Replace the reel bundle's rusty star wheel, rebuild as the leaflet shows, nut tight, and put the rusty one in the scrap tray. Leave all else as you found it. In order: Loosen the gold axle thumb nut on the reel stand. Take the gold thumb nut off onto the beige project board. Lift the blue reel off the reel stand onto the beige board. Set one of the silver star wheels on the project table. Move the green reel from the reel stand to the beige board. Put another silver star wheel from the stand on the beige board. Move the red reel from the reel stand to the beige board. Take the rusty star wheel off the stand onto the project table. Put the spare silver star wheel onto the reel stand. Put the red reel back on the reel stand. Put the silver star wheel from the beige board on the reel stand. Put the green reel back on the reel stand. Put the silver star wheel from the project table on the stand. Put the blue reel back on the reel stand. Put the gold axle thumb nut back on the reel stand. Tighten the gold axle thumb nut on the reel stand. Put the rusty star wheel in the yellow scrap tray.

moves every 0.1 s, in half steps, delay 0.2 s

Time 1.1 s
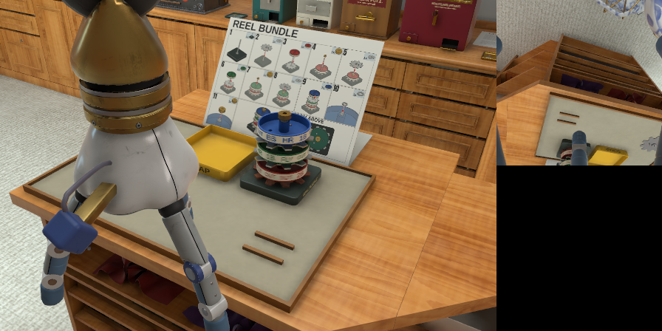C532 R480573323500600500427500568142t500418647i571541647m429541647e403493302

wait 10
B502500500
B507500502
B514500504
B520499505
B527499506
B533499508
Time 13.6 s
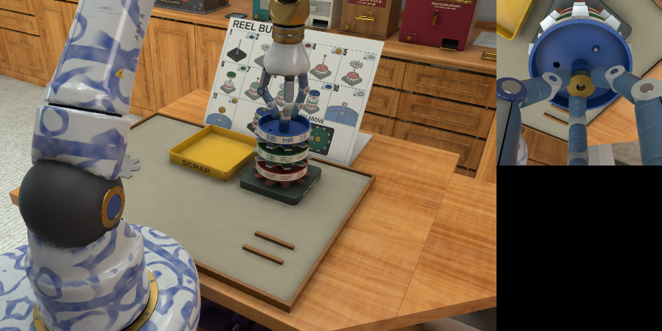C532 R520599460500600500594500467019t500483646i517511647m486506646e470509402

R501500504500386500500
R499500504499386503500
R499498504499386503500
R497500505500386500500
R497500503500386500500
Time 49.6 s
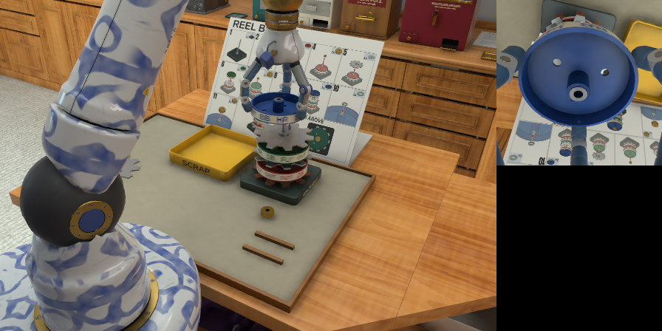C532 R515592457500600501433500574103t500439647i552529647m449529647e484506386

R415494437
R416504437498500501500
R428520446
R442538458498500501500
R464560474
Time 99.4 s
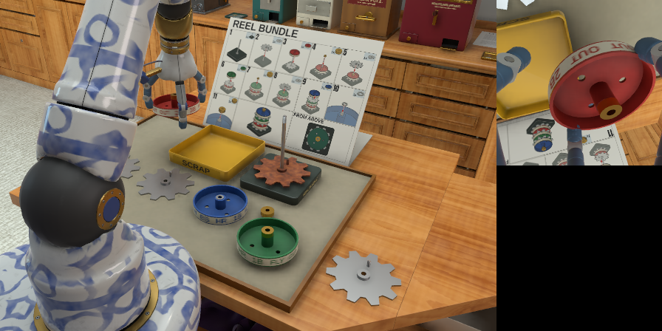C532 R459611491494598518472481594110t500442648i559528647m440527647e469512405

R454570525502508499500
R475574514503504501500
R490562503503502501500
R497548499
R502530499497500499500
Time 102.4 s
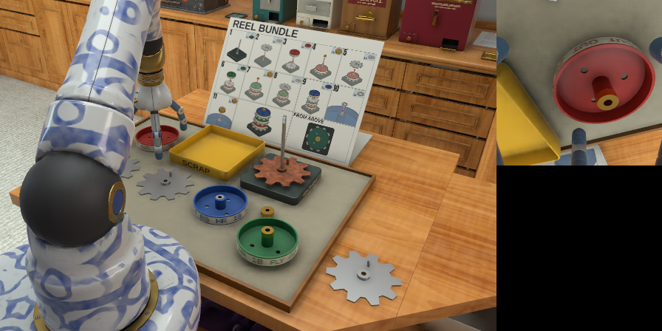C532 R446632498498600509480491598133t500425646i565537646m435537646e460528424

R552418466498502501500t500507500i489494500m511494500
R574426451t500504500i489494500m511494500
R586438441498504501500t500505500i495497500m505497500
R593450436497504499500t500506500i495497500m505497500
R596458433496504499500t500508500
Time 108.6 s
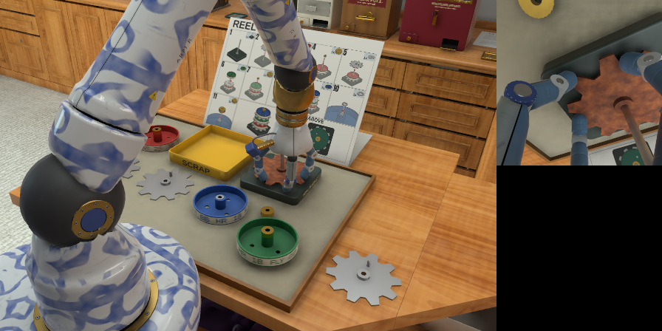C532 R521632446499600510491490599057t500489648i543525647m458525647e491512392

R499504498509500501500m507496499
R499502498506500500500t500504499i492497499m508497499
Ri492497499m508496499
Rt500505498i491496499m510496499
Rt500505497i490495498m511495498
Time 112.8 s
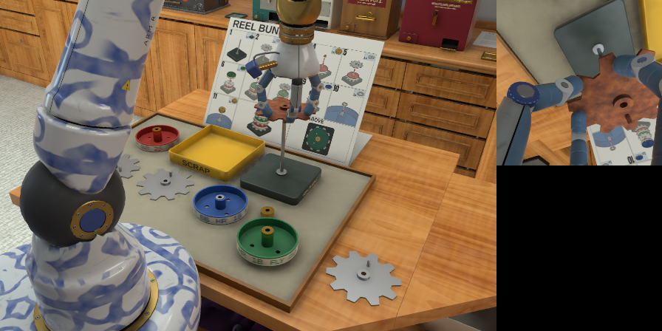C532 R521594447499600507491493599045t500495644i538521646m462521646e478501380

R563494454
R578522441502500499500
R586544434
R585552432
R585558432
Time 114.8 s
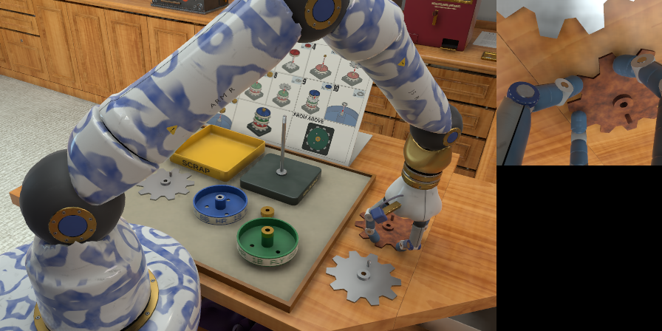C532 R571640409499600509490491599045t500495644i538521646m462521646e515526375

Rt500468500i508508500m491508500
Rt500476499i504504500m496503500
Rt500484499i501501500
Rt500489499
hold
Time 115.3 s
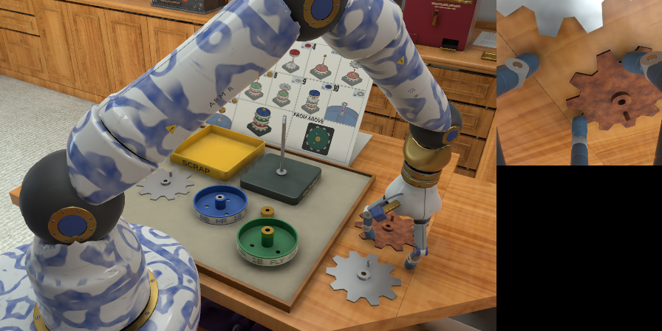C532 R571639409500600509490491599088t500448646i545527646m455527646e515525375

R499500498t500499500
Rt500502501
Rt500504501
Rt500505501
Rt500507501
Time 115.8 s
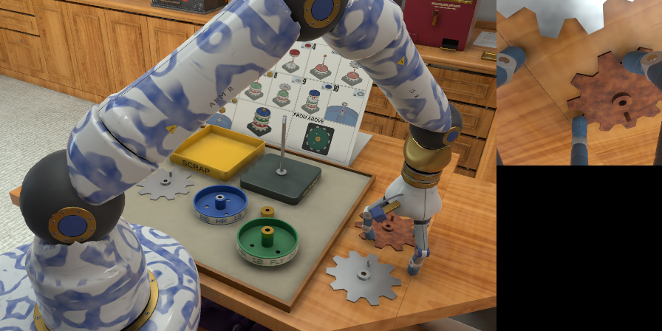C532 R571639408500600509490491599094t500439645i545527646m455526646e515525375

R501498502t500507501
R501490502t500507501
R500474500
R500446500
R498420501t500500499
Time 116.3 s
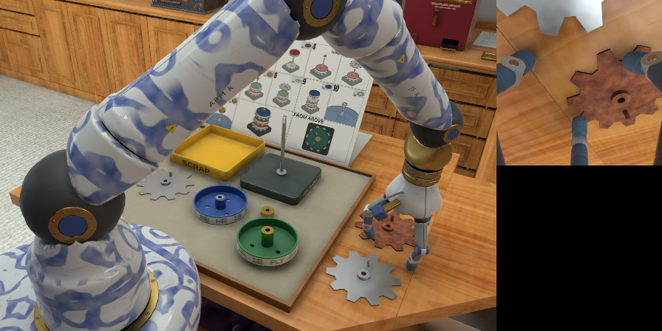C532 R571638409500600509490491599089t500448647i545527646m455526646e515525375

R487410504500502500500
R470414510t500499500
R436434523498506501500
R404458533498508501500
R383480540498510501500
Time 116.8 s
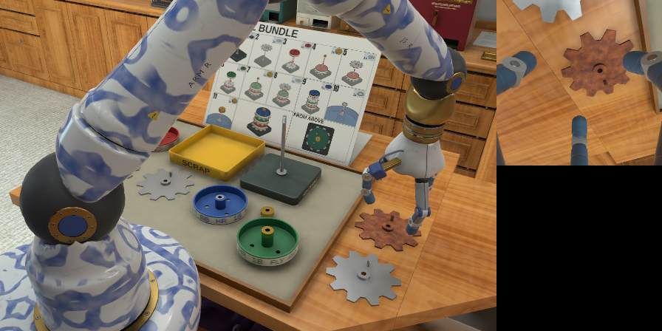C532 R567618410500600509492491599088t500448646i545526646m455526646e506515373

R375496542499510503500
R375508542499510503500
R375512542499510503500
R373512543496510501500
R373512543496510501500
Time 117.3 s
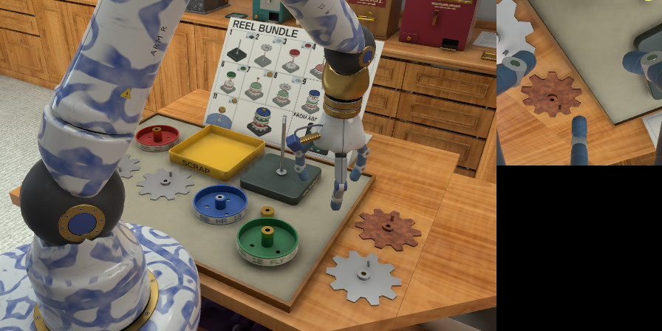C532 R536615421501600508501492600089t500448647i545526646m455526646e487503375

R374512545499510503500
R375510542499510503500
R375510542499510503500
R375512542499510503500
R376512544499510503500
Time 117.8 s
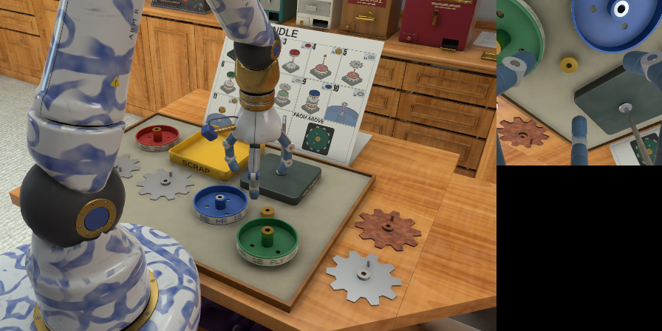C532 R502618432502600505511495599089t500448647i545526646m455526646e472499378

R375512542499508503500
R375512542499510503500
R376510544499510503500
R376512544499510503500
R376512544499510503500
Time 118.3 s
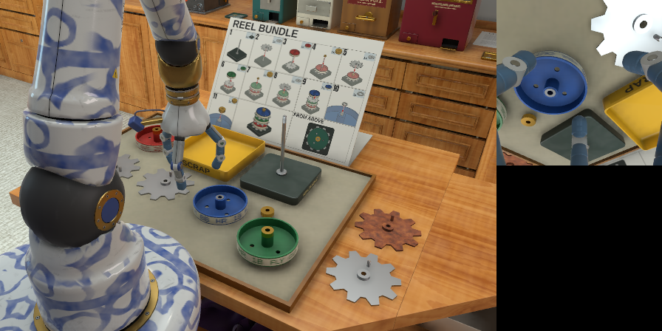C532 R469621443501600503520497598089t500448647i545526646m455526646e463499384

R375512542499510503500
R375512542499510503500
R381512541501510502500
R390510538501508502500
R409508531501506502500e468524538
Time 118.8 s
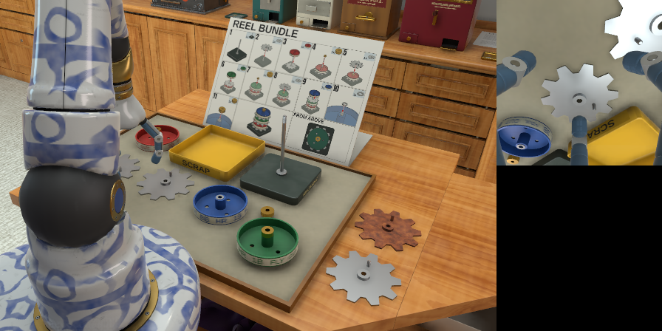C532 R436624454501600501529499596089t500448647i545526646m455526646e453504396

R432506524501506502500e478522530
R463502514
R487500506
hold
R502500499500500500500
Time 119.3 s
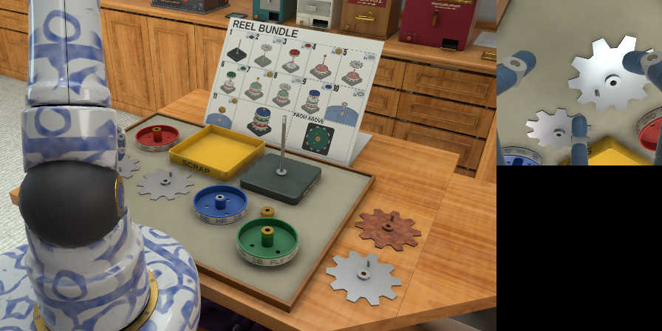C532 R418626460501600501534499594089t500448647i545526646m455526646e445509405

hold
hold
R502516499
R503532497499500503500
R503546497
R503548497
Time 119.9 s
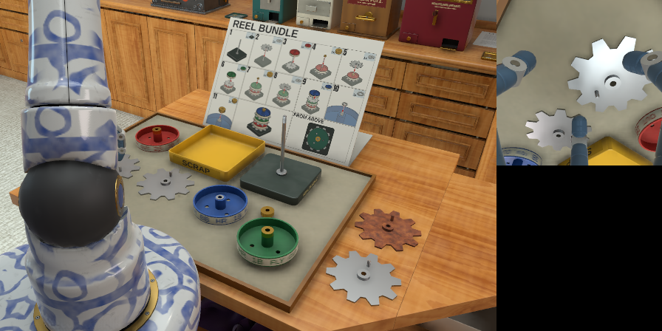C532 R418627460500600501534499594089t500448647i545526646m455526646e445510406

R501538497
R500524500
R500510500
hold
hold
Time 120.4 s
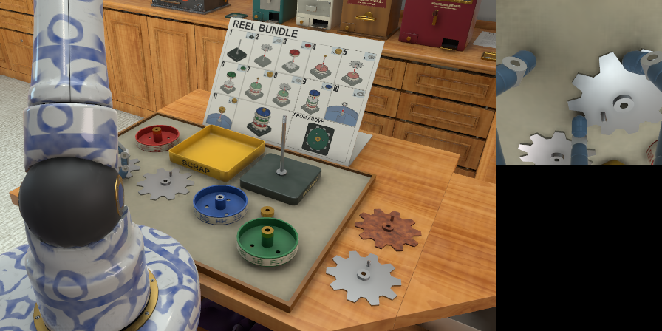C532 R419637460499600500534500594088t500448647i545526646m455526646e444514411

R500502500t500505500i495497500m505498500
hold
R501502502t500505500
Rt500505500i496497500m505498500
Rt500505500i495498500m505498500
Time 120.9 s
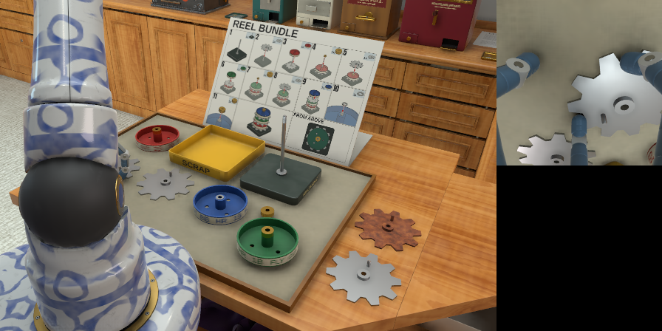C532 R419638460500600500534500594083t500452647i543525646m456525646e444514411

Rt500505499
Rt500505499i495498500m505498500
Rt500505500
Rt500504500i496498500m505498500
Rt500504500i500500501
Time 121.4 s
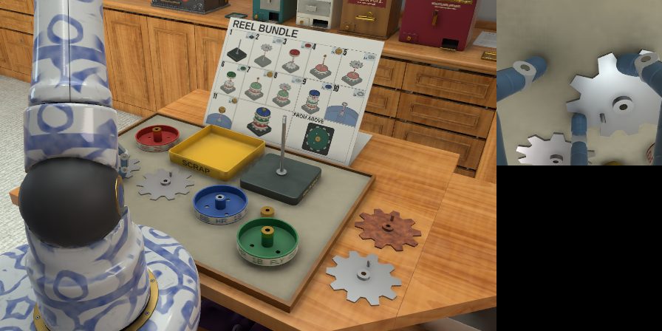C532 R419638460500600501534500594075t500459646i541523646m458524646e444514411

Rt500504500m504498500
Rt500504500m504498500
Rt500504500m504498500
Rt500504500m504498500
Rt500504500
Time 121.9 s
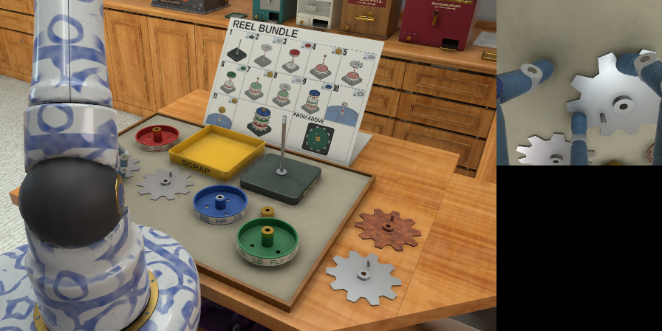C532 R419638460499600501534500594069t500465646i541523647m460523647e444514411

Rt500504501m504498500
Rt500504501
Rt500504500m505498500
R500504500502500499500t500506500i499500500m501500500
Rt500506500
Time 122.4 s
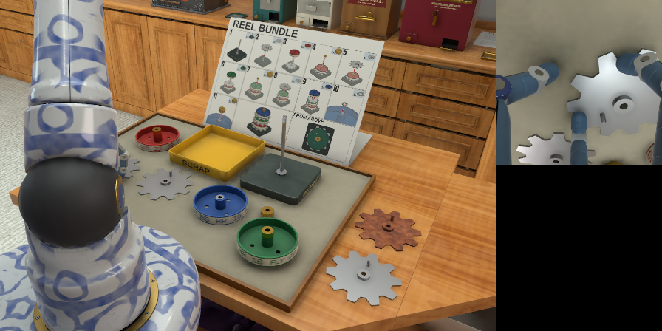C532 R419638460499600501534500594065t500470647i541523647m461522647e444514411

R498504501504500499500t500506500
R498506501504500499500t500507500
R499508503506500498500t500507499
R501508502506500498500t500508499
Rt500508499
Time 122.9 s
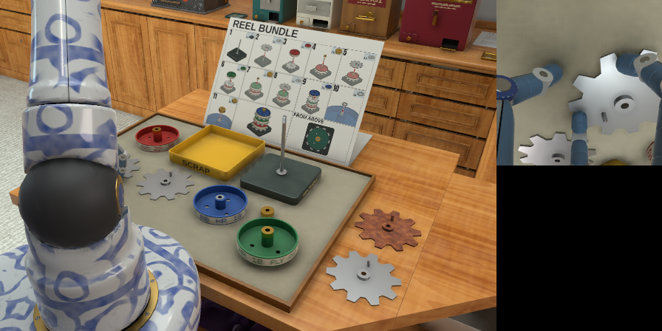C532 R418637459500600502534498594062t500474648i540523647m461523647e443514410

R502508506
Rt500508499
hold
Rt500509499
hold
Rt500510498
Rt500511498
hold
Rt500511498
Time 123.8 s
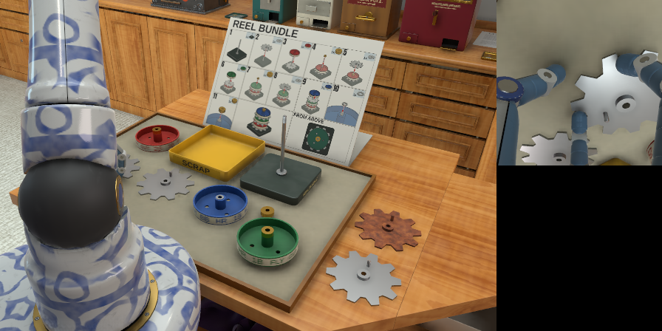C532 R418637458500600503534497594060t500476649i540523647m461523647e443513410

Rt500511498
hold
Rt500512497
Rt500513497
Rt500512497
Rt500509498
Rt500509499
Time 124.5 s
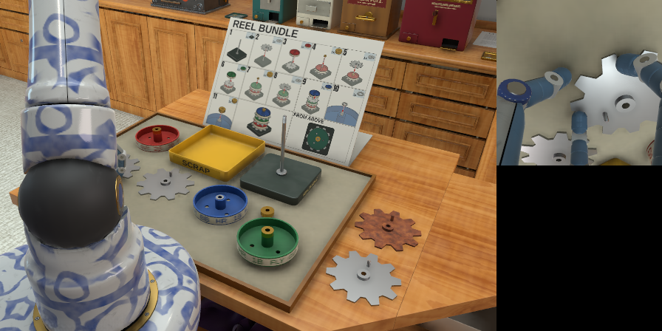C532 R418637459500600503534497594055t500484649i540523647m461523647e443513410

hold
R502510508t500482498i489493500m511493500
Rt500465496i493496500m506497500
Rt500458493i500500499m499500500
Rt500472497i507506500m492507500
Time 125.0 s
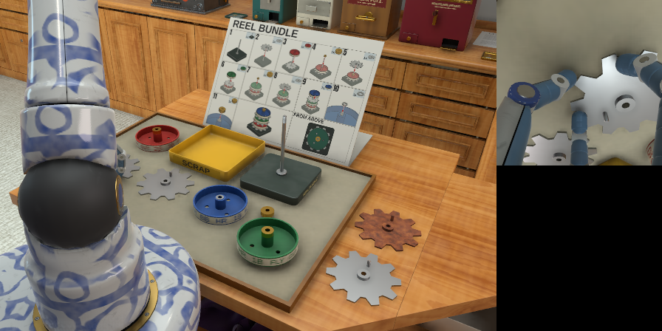C532 R418637459500600504534496594051t500487649i539522647m463522647e442513409

Rt500488500i511509500m488510500
Rt500498502i512509500m487511500
R503506501500500500500t500501502i506504500m486512501
Ri501501499m488509500
R503504501498500501500t500502501i499500500m497502500
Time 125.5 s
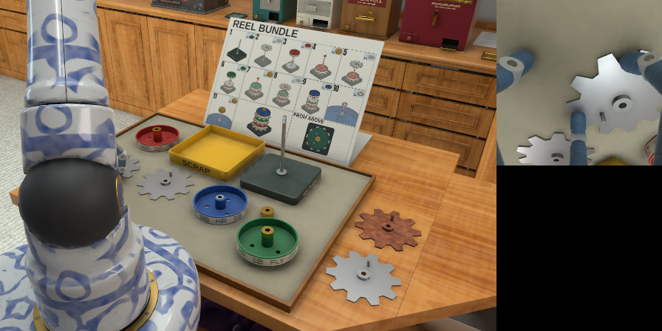C532 R418638460501600505534495594086t500446645i545526647m459523646e442513410

R503500501494500502500t500502501i498499500m501500500
R503494501492498502500m503498500
R500488500m503498500
R500488500m503497500
Rm503498501
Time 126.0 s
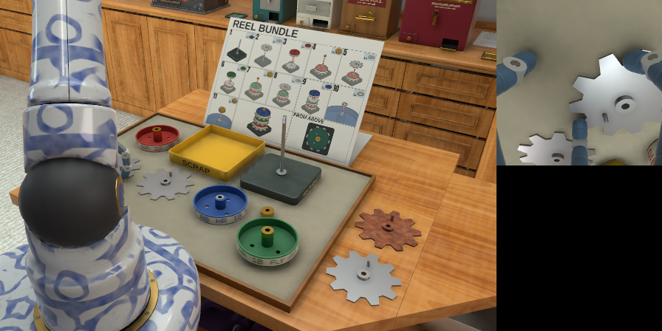C532 R419637460500600501534500594091t500448647i546526646m451529646e444514411

R500498500t500499500
hold
hold
hold
R503506501500498500500
R503510503500496500500
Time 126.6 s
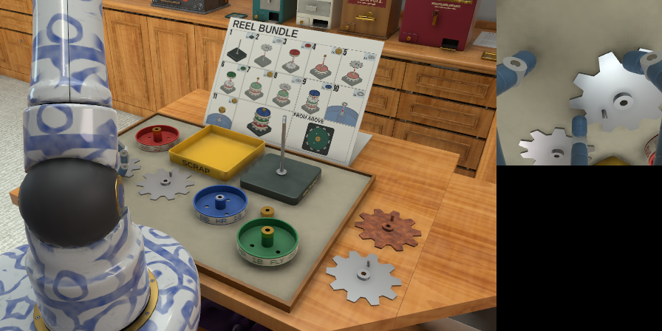C532 R418636460500600500534500594088t500448647i545526646m455526647e444513410

R503510503
R502508499
hold
R500502500m500500499
hold
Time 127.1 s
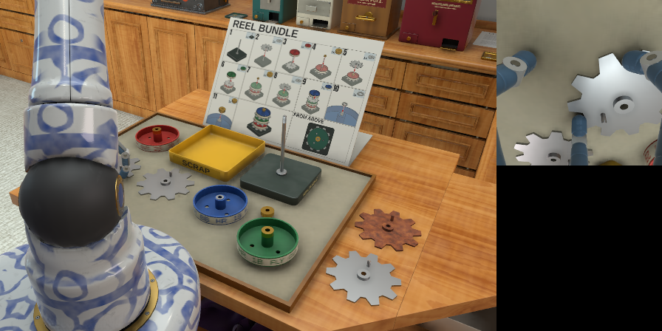C532 R419638460500600500532500595088t500448647i545526647m455526647e444514411

hold
R500502500t500502500i497499500m502499500
Rt500505500i495498500m505497500
R502502499
R502502499t500505500i495498500m505497500
Rt500505500i495498500m504498500
Rt500505500m504498500
Rt500505500i496498500m504498500
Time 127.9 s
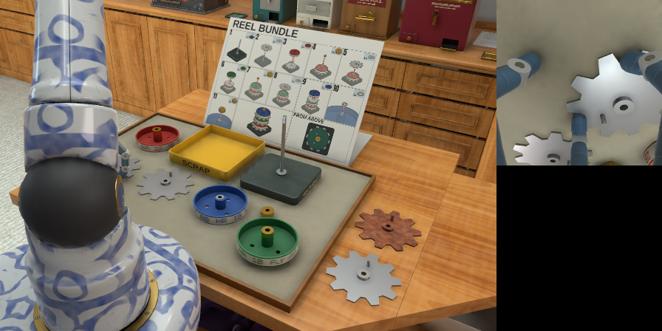C532 R419638460500600501532500595081t500453647i543525646m458524646e444515411

Rt500505500i496498500m500500501
Rt500506499i496497500m499500500
Ri496497500
Rt500505500i501500500
Rt500504500i501500500
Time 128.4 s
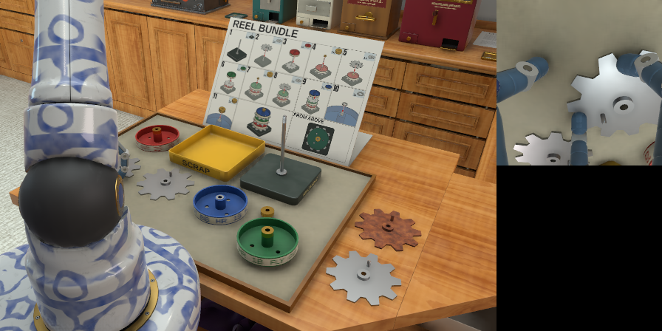C532 R419638460500600500532500595072t500460647i540523646m460523647e444515411

Rt500504500
Rt500505500
hold
Rt500504500
Rt500505500
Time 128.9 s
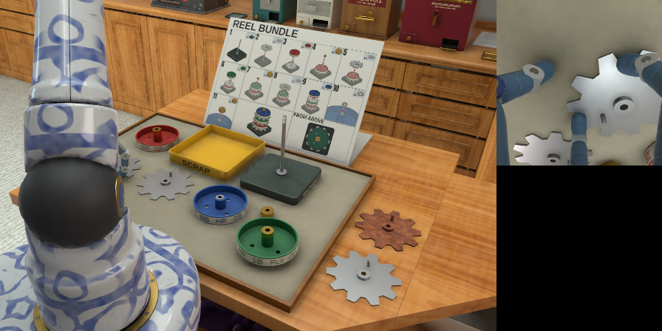C532 R419638460500600500532500595068t500467646i541523646m459523646e444515411

hold
R500504500502500499500t500505500
R500504500504500499500t500505500
R501504502504500499500t500505500
R501506502506500498500t500506500
hold
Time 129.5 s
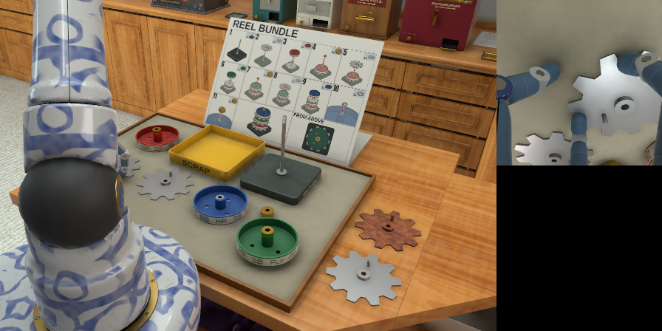C532 R419638460500600501532499595066t500471647i541523646m459523646e444514411

R501508504506500498500t500507499
Rt500507499
hold
R502508506
Rt500507499
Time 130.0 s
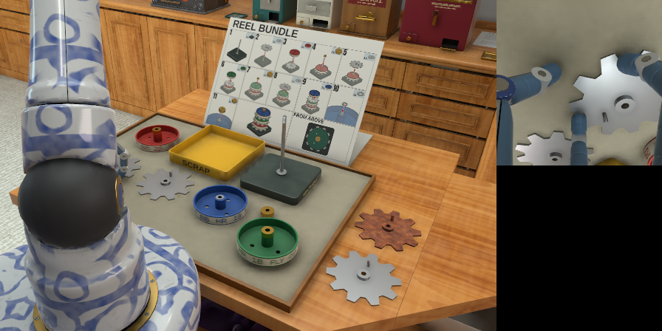C532 R419637459500600503532497595065t500472648i541523646m459523646e443513410

hold
Rt500508499
Rt500504499i499500500m501500500
Rt500511496i490494499m510494499
Rt500518493i480489496m520489496
Rt500523490i475486493m525486493
Rt500514493
Rt500506497i476490493
Rt500500501
Rt500499501
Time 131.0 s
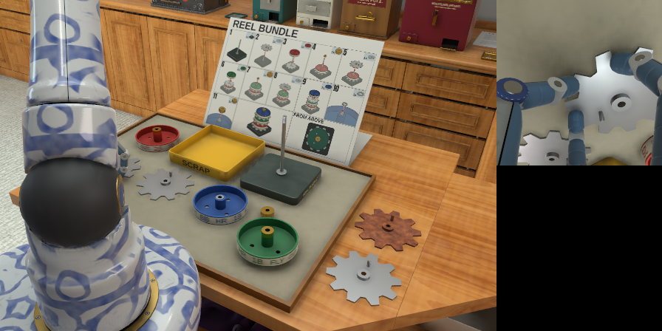C532 R419638461501600505532495595045t500493639i538518646m462518646e442514410

hold
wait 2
Ri477491494m523491494
Rt500494502i481493495m519493495
Rt500476507i493500499m507500499
Rt500460507i505507501m495507501
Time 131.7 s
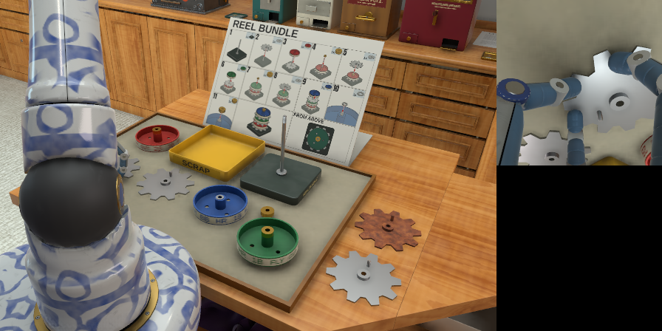C532 R419638461501600506532494594043t500493639i538516646m462516646e442513410

Rt500462505i508509501m492508501
Rt500472502i509510501m491510501
Rt500476501i506508500m495507500
Rt500478500
Rt500480500
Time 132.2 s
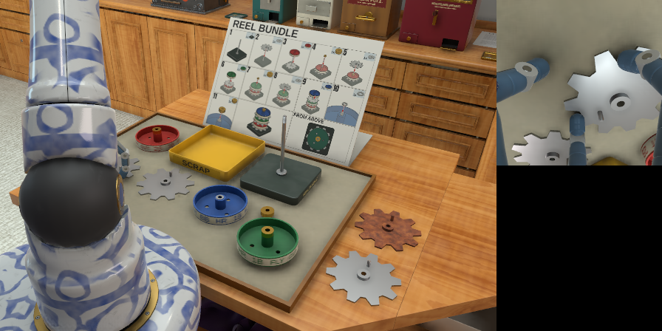C532 R419637460501600505532495595079t500459646i545523647m455524647e442513410

Rt500483500m500502500
Ri500503500
R499504498498500501500
R499498498494500502500t500492500
R500492500494500502500t500497500m501500500
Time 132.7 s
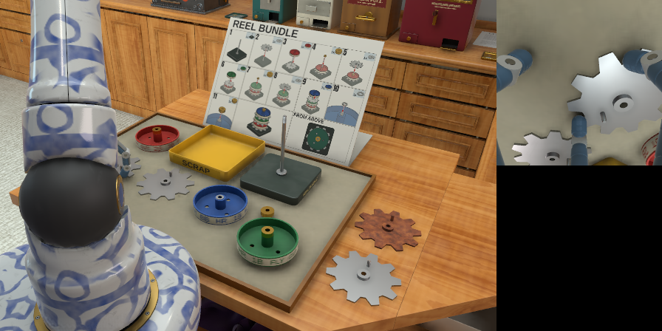C532 R419638460501600504532496595092t500443646i546527647m455526647e443514410

R500486500t500508501i500500499m500499500
Rt500510501i500498500
R499496498t500510500
R500498500
hold
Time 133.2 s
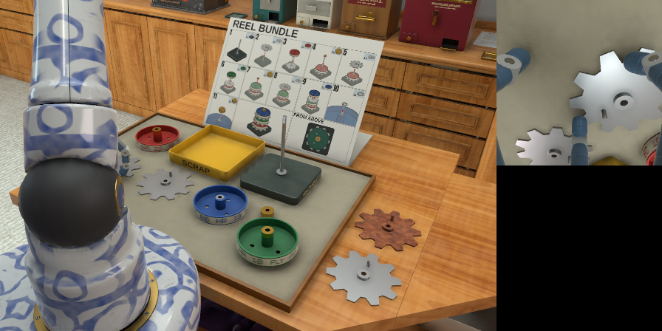C532 R419636460500600501532499595091t500444647i545527646m455527647e444513410

Rt500501500
R501504502
R501508504
R501510502
R500510500
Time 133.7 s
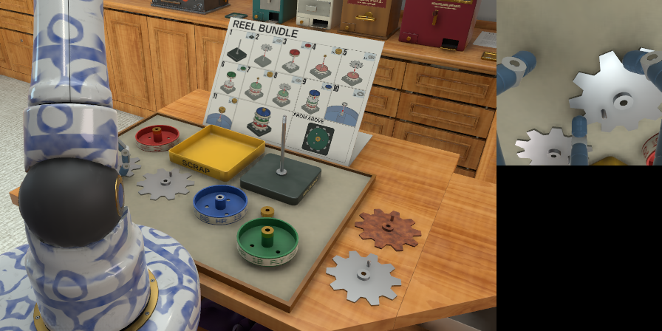C532 R419636460500600501532499595089t500448646i545526647m455526647e444514410

hold
R502502499
hold
hold
R500502500498500501500t500501500i499500500m501499500
Rt500505500i496498500m504497500
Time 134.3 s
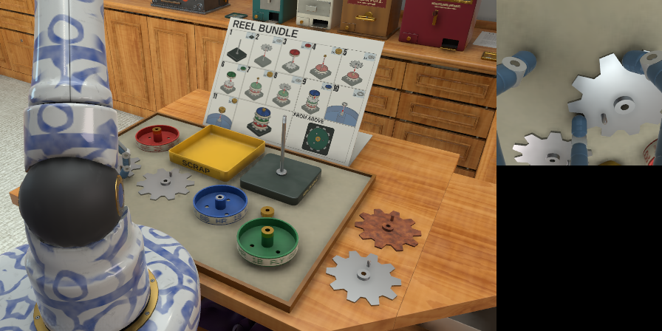C532 R419638460500600501532499595088t500448646i545526647m455526647e444514411

hold
R500502500t500505500i495498500
Rt500505500i495498500m505498500
Rt500505500i495498500
Rt500505500i496498500m505498500
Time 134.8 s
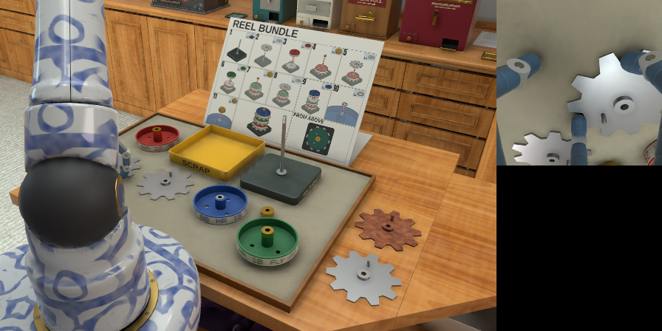C532 R419638461500600500532500595083t500453646i544525647m456525647e444515412

R500504500t500505500i496498500
Rt500505500i496497500m504498500
Rt500505500m505498500
Rt500505500i495498500
Rt500505500
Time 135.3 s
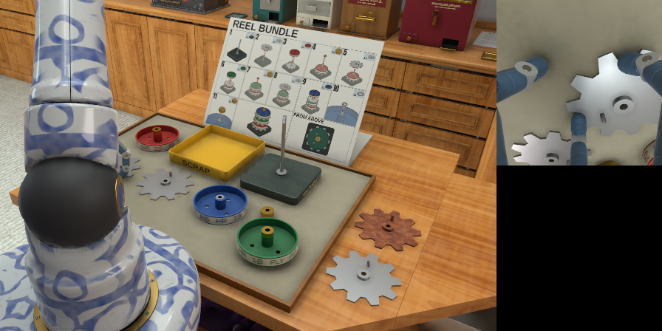C532 R419638461500600500532500595075t500460646i542524647m457524646e444515412

Rt500505500
Rt500505500i499500500m501501500
Rt500505500
Rt500505500
Rt500505500
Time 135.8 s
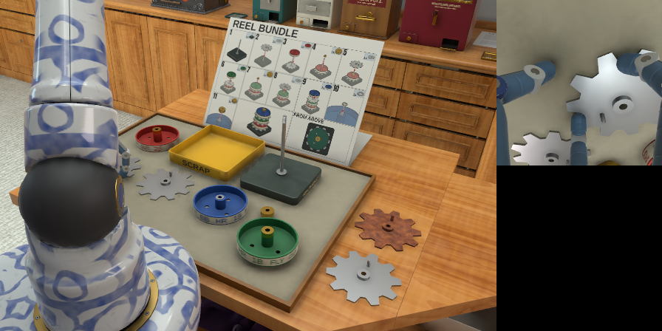C532 R419638461500600501532500595069t500468646i541523647m458524647e444515412

Rt500505500
R499504498502500499500t500505500
Rt500505500
R500504500504500499500t500505500
R501506502506500498500t500506500i500499500
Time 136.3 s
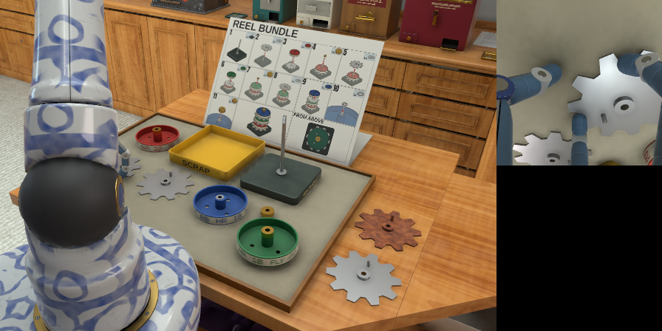C532 R419638460500600501532499595065t500473647i541524647m458525647e444515411

R501506504506500498500i501500500
R501506504506500498500t500507499i501500500
R501508504t500508499
hold
hold
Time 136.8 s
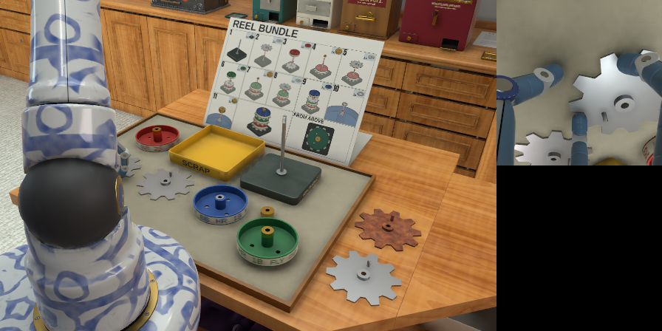C532 R419637460500600504532496595065t500475648i541523647m458525647e443514410

Rt500508499
Rt500509499
hold
Rt500510498
Rt500511498
hold
Rt500511498
Rt500510498
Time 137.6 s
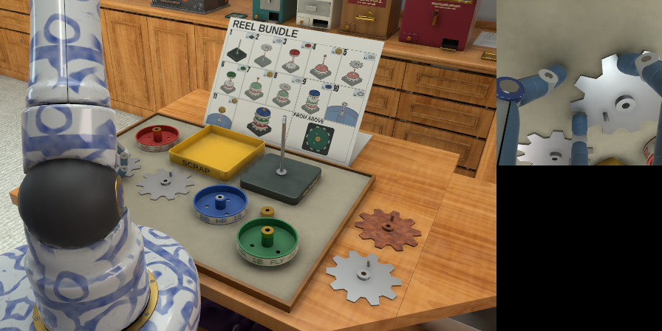C532 R419637460500600503532497595062t500479649i541523647m458525647e443513410

Rt500510498
Rt500511498
Rt500511498
Rt500510498
Rt500511498
Rt500507497i498499500m501499500
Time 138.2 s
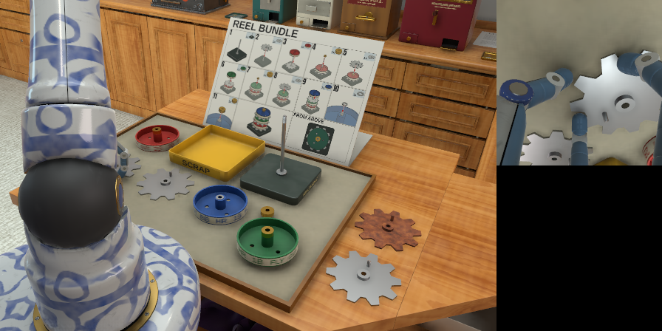C532 R419637460500600503532497595058t500485649i541523647m458525647e443513410

Rt500511494i489494498m511493498
Rt500504496i491495499m509494499
Rt500482501i499500500m502499500
Rt500463503i505504501m495504501
Rt500460503i507506501m493506501
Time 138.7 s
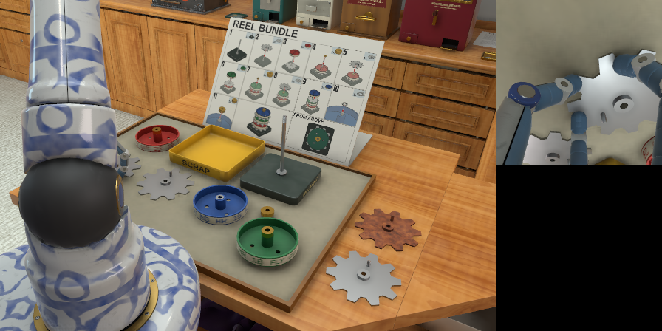C532 R419638461501600504532496595046t500494645i538521646m462521646e443514410

Rt500465501i507506501m492506501
Rt500465499i504503500m496503500
Rt500469498
Rt500474497m498502500
Rt500483498i501502500
